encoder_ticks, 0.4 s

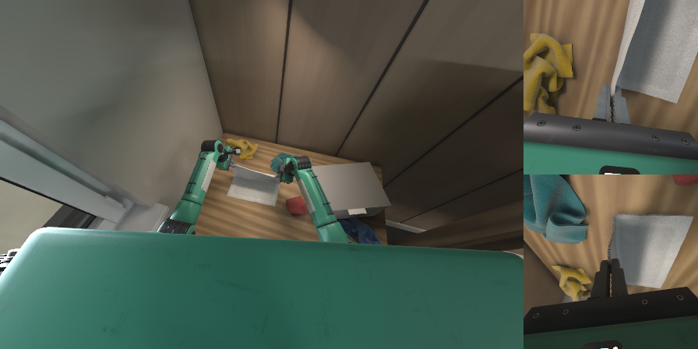R joints 15 1 -19 82 19 -72 112, 605 -63 928, 30 33 -89, -95 13 -28, 4. L joints 21 5 -9 74 23 -78 -93, 654 184 932, 25 -28 -93, -95 12 -29, 3. Torso joints 925. Base. Head 3 58. Camera 123 4 1702, 53 3 -85, 5 -100 0
2214,2061,1828,2977,2263,1233,3322,4,2288,2110,1945,2889,2306,1166,985,3,925,0,0,2048,2082,2707

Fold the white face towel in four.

2114,2066,1801,3056,2191,1330,3332,6,2177,2131,1955,2992,2320,1256,960,5,925,0,0,2048,2083,2707
